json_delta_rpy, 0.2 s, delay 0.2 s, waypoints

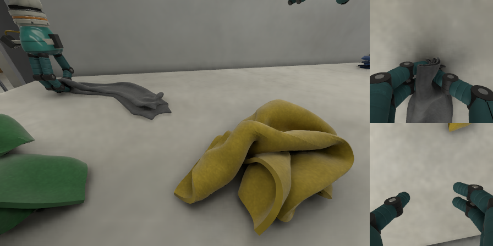R 489 -232 1002, 9 1 -100, 1 100 1, 60, tips 0 -39 145, 12 38 147, -12 38 146. L 578 361 814, 0 0 -100, 100 7 0, 3, tips 0 9 140, 12 -11 143, -12 -11 143. Base. Head 0 32. Camera 185 0 933, 85 0 -53, 0 -100 0

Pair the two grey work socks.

{"right": {"position": {"x": -0.7, "y": 0.5, "z": -0.4}, "rotation": {"roll": -0.1, "pitch": 0.0, "yaw": -0.2}, "thumb": {"thumb_x": 0.0, "thumb_y": -0.4, "thumb_z": 0.0}, "index": {"index_x": 0.0, "index_y": 0.3, "index_z": 0.0}, "middle": {"middle_x": 0.0, "middle_y": 0.6, "middle_z": 0.0}}, "left": {"position": {"x": 0.0, "y": 0.1, "z": -4.0}, "rotation": {"roll": 0.2, "pitch": -0.2, "yaw": 0.3}, "grip": 0.05, "thumb": {"thumb_x": 0.0, "thumb_y": 3.3, "thumb_z": 2.6}, "index": {"index_x": 0.0, "index_y": -1.0, "index_z": 1.9}, "middle": {"middle_x": 0.0, "middle_y": -0.4, "middle_z": 1.7}}, "base": {"forward": -0.1, "left": 0.0, "turn_left": 0.0}}
